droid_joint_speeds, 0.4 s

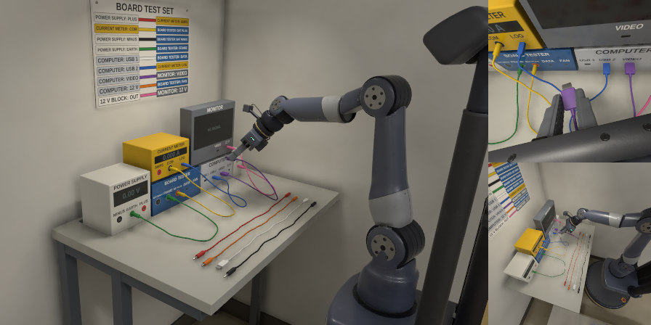R joints 16 19 82 31 46 -49, 603 -68 162, 64 21 -74, 31 -95 0, 19. Torso joints 275. Base. Camera -85 1008 569, 49 -81 -32, -85 -53 6

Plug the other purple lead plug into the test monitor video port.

[0.10, 0.24, -0.31, -0.40, -0.16, 0.70, 1.00, 0.000, 0.000, 0.000, 0.000]
